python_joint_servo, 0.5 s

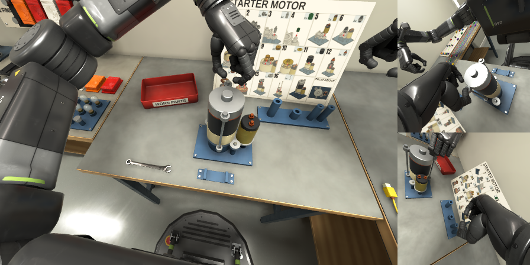R joints 101 66 -58 103 105 -87 -7, 460 -280 1062, 0 0 -100, 66 75 0, 8, tips 17 30 106, 18 64 108, 6 43 74, -10 41 66, -21 39 60. L joints 103 21 -71 79 131 -91 -60, 436 -2 1030, -8 -10 -99, 60 79 -12, 8, tips 19 -30 106, 18 -63 107, 6 -44 71, -10 -40 63, -21 -39 56. Torso joints 196. Base. Camera 140 12 1267, 53 12 -84, 17 -98 -3
right.servo_j([1.771, 1.152, -1.010, 1.801, 1.841, -1.517, -0.120])
right.gripper.move(0.008)
right.move_thumb(0.017, 0.030, 0.106)
right.move_index(0.018, 0.064, 0.108)
right.move_middle(0.006, 0.043, 0.074)
right.move_ring(-0.010, 0.041, 0.066)
right.move_little(-0.021, 0.039, 0.060)
left.servo_j([1.802, 0.372, -1.244, 1.387, 2.290, -1.585, -1.045])
left.gripper.move(0.008)
left.move_thumb(0.019, -0.030, 0.106)
left.move_index(0.018, -0.063, 0.107)
left.move_middle(0.006, -0.044, 0.071)
left.move_ring(-0.010, -0.040, 0.063)
left.move_little(-0.021, -0.039, 0.056)
torso.move(0.196)
base.move(0.000, 0.000, 0.000)

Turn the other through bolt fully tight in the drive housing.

right.gripper.move(0.009)
right.move_index(0.018, 0.063, 0.108)
right.move_middle(0.006, 0.044, 0.074)
right.move_little(-0.022, 0.039, 0.059)
left.servo_j([1.842, 0.443, -1.244, 1.501, 2.264, -1.464, -0.851])
left.gripper.move(0.007)
left.move_thumb(0.018, -0.031, 0.106)
left.move_middle(0.006, -0.044, 0.074)
left.move_ring(-0.010, -0.040, 0.066)
left.move_little(-0.022, -0.039, 0.059)
